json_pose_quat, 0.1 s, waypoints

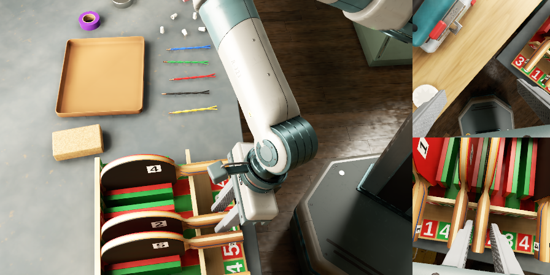R 572 -328 91, 24 -23 -94, -71 -71 0, 31. L 687 -47 214, 0 0 -100, 0 -100 0, 128. Camera 826 -173 846, -43 -32 -85, -60 80 0
{"right": {"position": [0.572, -0.328, 0.091], "rotation": [0.064, 0.911, -0.377, 0.157], "gripper": 0.031}, "left": {"position": [0.687, -0.047, 0.214], "rotation": [0.001, -1.000, -0.001, 0.001], "gripper": 0.128}}

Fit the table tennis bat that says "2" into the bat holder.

{"right": {"position": [0.566, -0.321, 0.132], "rotation": [0.066, 0.910, -0.377, 0.161], "gripper": 0.032}}
